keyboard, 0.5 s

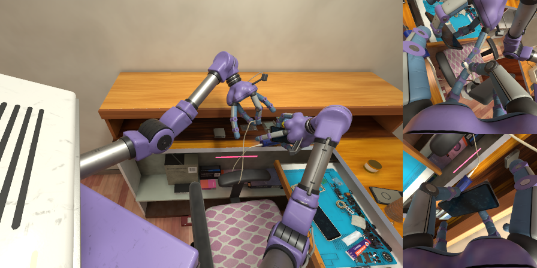R 378 570 569, -13 82 56, -18 -58 79, 67, tips 0 -43 177, 116 0 176, 2 44 178, -115 0 177. L 242 494 571, 52 67 -54, 38 -74 -55, 1, tips 0 9 177, 115 0 177, 0 -11 178, -116 0 177. Camera 852, 2 71 71, 100 -2 0

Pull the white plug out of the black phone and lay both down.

R> d59 f95 s36 k12 l10 x15 L> d2 f12 s4 i7 e11 l8 x1
